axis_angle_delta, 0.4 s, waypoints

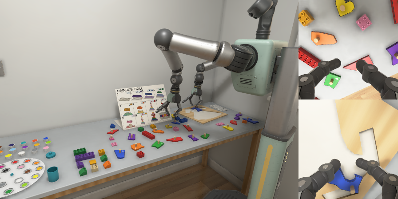R 555 -218 90, 4 5 -100, 91 42 6, 24, tips 0 -22 145, 23 99 132, 0 20 147, -23 99 132. L 444 221 146, 5 3 -100, -82 -57 -6, 24, tips 0 22 145, 23 -100 131, 0 -20 146, -23 -100 131. Base. Camera -300 1139 608, 69 -66 -30, -68 -73 3

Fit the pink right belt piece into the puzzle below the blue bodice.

right position: -5.3 10.4 0.0; rotation: -0.03 -0.04 1.00 15.0; gripper: 2.4; thumb: 0.0 0.0 0.0; index: 0.0 0.3 -0.2; middle: 0.0 0.0 0.0; ring: 0.0 0.3 -0.2
left gripper: 2.4; thumb: 0.0 0.0 0.0; index: 0.0 -0.3 -0.3; middle: 0.0 0.0 0.0; ring: 0.0 -0.3 -0.3
base: 0.0 0.0 0.0
